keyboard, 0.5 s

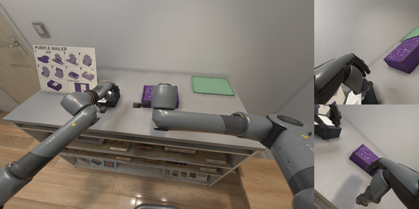R 10 429 377, 2 100 2, 3 -2 100, 74, tips 16 2 124, 28 92 125, 6 92 125, -17 92 121. L -225 418 491, 16 85 51, -24 53 -81, 22, tips 17 -27 123, 25 -66 124, 6 -66 124, -14 -66 121. Base. Camera 1389, 0 71 71, 100 0 0

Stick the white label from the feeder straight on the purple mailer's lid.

R> a1 x1 L> a1 x1 B 0 0 7.6
